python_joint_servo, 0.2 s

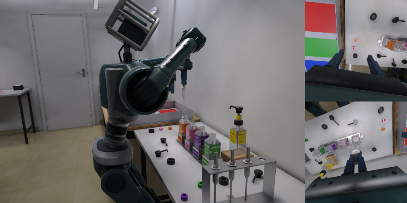R joints 128 -14 -102 68 -47 86 -99, 365 157 357, -1 0 -100, 7 100 0, 11. L joints 138 79 -127 112 -78 97 23, 375 394 274, 1 1 -100, -15 -99 -1, 70. Torso joints 396. Base. Camera -132 -1010 524, 25 94 -21, 96 -26 -4
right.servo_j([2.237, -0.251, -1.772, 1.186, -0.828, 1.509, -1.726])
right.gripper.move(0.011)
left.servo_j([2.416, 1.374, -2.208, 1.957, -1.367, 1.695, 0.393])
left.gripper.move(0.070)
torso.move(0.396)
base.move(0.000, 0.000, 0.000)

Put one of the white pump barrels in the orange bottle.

right.servo_j([2.236, -0.251, -1.772, 1.184, -0.830, 1.510, -1.728])
right.gripper.move(0.000)
